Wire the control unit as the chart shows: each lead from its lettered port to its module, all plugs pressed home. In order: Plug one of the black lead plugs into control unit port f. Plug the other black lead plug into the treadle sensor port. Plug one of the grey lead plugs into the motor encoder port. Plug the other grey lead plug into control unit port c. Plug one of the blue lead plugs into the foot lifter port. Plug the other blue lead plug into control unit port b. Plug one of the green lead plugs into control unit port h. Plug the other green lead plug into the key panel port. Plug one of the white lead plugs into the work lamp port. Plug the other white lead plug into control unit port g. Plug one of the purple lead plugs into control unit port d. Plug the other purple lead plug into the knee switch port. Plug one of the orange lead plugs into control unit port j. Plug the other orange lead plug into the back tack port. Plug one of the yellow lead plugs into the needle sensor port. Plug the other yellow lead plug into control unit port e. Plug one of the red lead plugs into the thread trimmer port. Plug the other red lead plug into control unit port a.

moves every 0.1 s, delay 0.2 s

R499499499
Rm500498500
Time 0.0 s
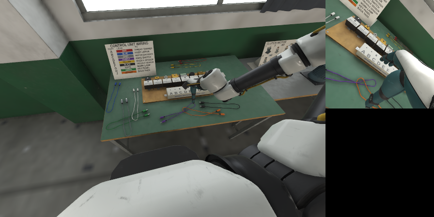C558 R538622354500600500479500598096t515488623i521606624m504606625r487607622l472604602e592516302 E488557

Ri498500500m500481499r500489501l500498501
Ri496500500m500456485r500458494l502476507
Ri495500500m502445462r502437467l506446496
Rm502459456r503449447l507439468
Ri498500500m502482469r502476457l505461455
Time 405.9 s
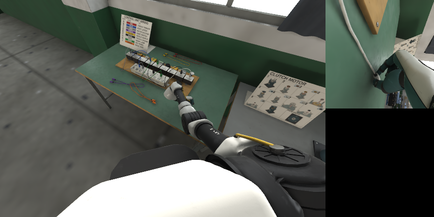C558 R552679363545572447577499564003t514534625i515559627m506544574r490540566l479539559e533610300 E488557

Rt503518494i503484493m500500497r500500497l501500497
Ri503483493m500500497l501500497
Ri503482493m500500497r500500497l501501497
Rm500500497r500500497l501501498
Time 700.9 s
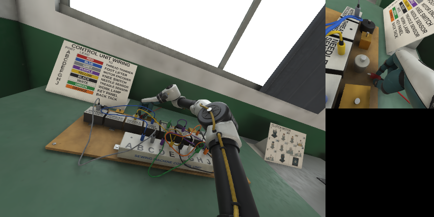C524 R497583389491598481404496527002t515535624i516558626m507545563r490542556l478542551e555528321 E448510

R500490498
R500493498
hold
hold
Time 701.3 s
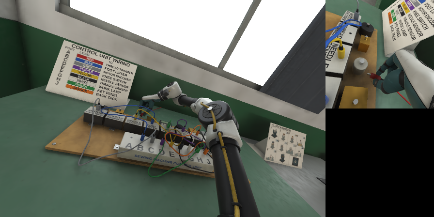C524 R497579389491598481404496527002t515535625i516558626m507545564r490543557l478542551e555527321 E448510

hold
hold
hold
R500492497
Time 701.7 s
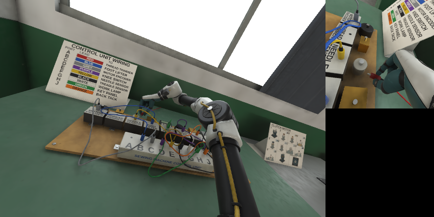C524 R497579389491598481404496527002t515535625i516558626m507545564r490543557l478542551e555527321 E448510

R500486496
R500478495
R499475495
R499470495
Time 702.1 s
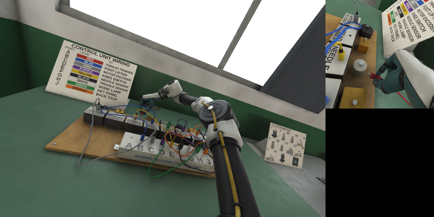C524 R497576388491598481404496527002t515535625i516558626m507545564r490543557l478542551e555526320 E448510

R499469494
R499468492
R498468490500499500500
R499469488
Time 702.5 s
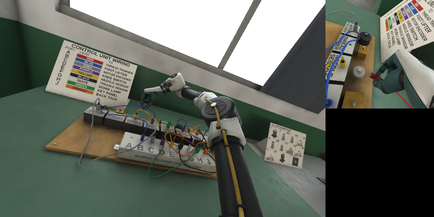C524 R496564387491598481404496527002t515535625i516558626m507545564r490543557l478542551e554522318 E448510

R498470487500498500500
R498473483
R497476479500498500500
R497481474500498500500
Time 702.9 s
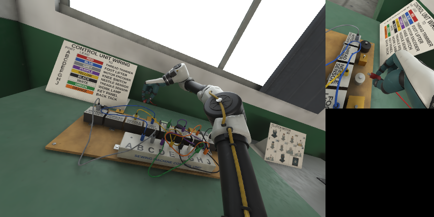C524 R496553383491598481403496525002t515535625i516558626m507545564r490543557l478542551e554517316 E448510

R496486471500498500500
R495490469500498500500
R495493469500498500500
R495494469500498500500
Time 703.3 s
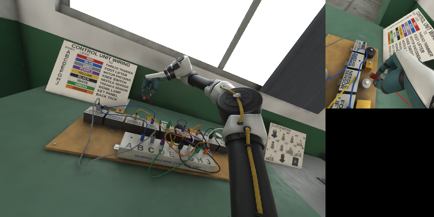C524 R494546374492598481403496522002t515535625i516558626m507545564r490543557l478542551e561511311 E448510

R495495469500498500500
R494496468500497500500
R493497468
R493498469499498500500
